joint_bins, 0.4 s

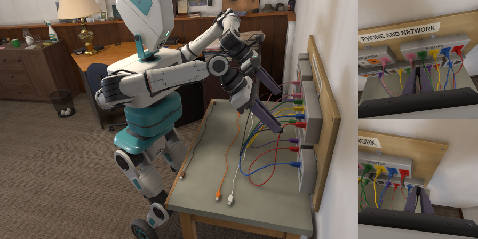R joints 121 26 -107 72 -80 58 -154, 689 -110 302, 62 24 -75, 36 -93 -1, 14. L joints 130 18 -110 89 -94 83 -93, 599 124 304, 62 24 -75, 35 -94 0, 14. Torso joints 289. Base. Camera 921 -790 769, -58 63 -52, 78 62 -11

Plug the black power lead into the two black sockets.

103 127 117 137 103 99 146 0 102 130 112 142 100 107 153 0 128 128 128 128
